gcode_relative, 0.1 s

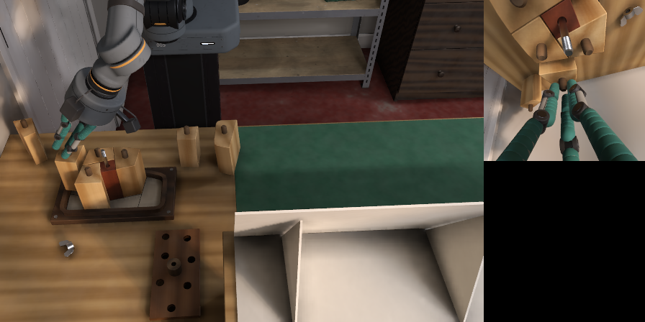R 592 -194 999, -3 -58 -82, 89 36 -29, 16. Base. Camera 1332 154 1718, -69 3 -73, 4 100 -1

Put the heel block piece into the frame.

G91 G1 X-0.1 Y1.8 Z-2.1 A0.6 B0.3 C-0.3 S0.0
